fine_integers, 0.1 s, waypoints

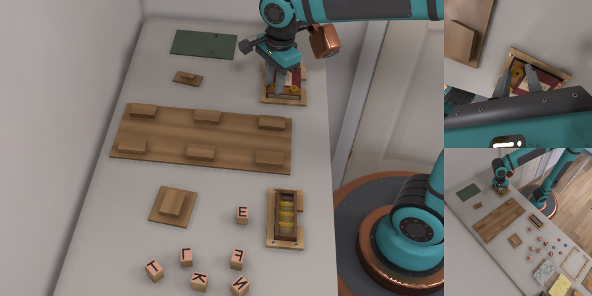R 351 -325 39, 0 0 -100, 28 -96 0, 29. Camera 795 606 906, -22 -64 -73, -95 30 2
35116,-32484,3915,-31060,-4452,15,2893

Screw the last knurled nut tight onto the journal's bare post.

35090,-32474,3904,-29561,-10662,19,2893
